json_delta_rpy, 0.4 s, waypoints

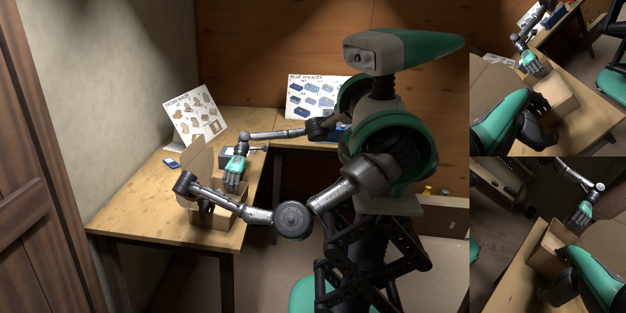R 490 -134 824, 4 21 -98, 10 97 21, 45, tips 15 18 125, 21 80 125, 4 77 125, -13 76 121, -28 77 109. L 542 137 885, 1 -4 -100, 12 99 -3, 42, tips 15 -18 124, 21 -76 125, 4 -74 125, -13 -76 122, -27 -78 109. Base. Camera 262 979 1572, 18 -87 -46, -98 -20 -1

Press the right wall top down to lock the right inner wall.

{"right": {"position": {"x": -0.1, "y": -11.0, "z": -7.1}, "rotation": {"roll": -5.2, "pitch": 2.2, "yaw": -1.1}, "grip": 0.48, "thumb": {"thumb_x": 0.1, "thumb_y": -0.1, "thumb_z": 0.0}, "index": {"index_x": 1.0, "index_y": 0.9, "index_z": 0.0}, "middle": {"middle_x": 0.0, "middle_y": -1.1, "middle_z": 0.0}, "ring": {"ring_x": 1.0, "ring_y": -2.0, "ring_z": 0.0}, "little": {"little_x": 0.6, "little_y": -7.2, "little_z": 0.3}}, "left": {"position": {"x": -0.7, "y": 0.0, "z": -19.8}, "rotation": {"roll": 2.4, "pitch": 0.3, "yaw": 0.1}, "grip": 0.49, "thumb": {"thumb_x": 0.1, "thumb_y": -0.6, "thumb_z": 0.8}, "index": {"index_x": 0.8, "index_y": -9.5, "index_z": 1.7}, "middle": {"middle_x": 0.0, "middle_y": -1.3, "middle_z": 0.3}, "ring": {"ring_x": 0.0, "ring_y": -0.2, "ring_z": 0.0}, "little": {"little_x": -0.2, "little_y": 0.9, "little_z": -0.2}}}
